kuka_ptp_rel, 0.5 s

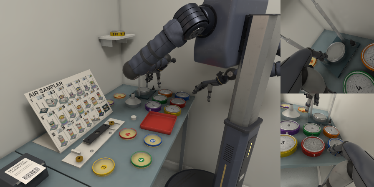R joints -59 13 -7 132 15 -25 12, 213 -142 87, 12 37 -92, 99 -2 12, 96, tips 15 -12 123, 21 106 124, 4 106 125, -13 107 122, -28 104 102. L joints 45 23 -80 105 10 -84 80, 488 26 133, 5 1 -100, -100 -1 -5, 96, tips 15 11 123, 24 -104 125, 6 -105 125, -10 -40 66, -21 -39 59. Torso joints 844. Camera -404 827 572, 73 -56 -40, -61 -79 -1

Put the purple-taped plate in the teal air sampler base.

R: PTP_REL {A1 0.01, A2 0.03, A3 0.04, A4 0.12, A5 0.03, A6 -0.14, A7 0.04}
L: PTP_REL {A1 -0.51, A2 14.86, A3 4.97, A4 2.59, A5 5.47, A6 6.70, A7 -0.02}
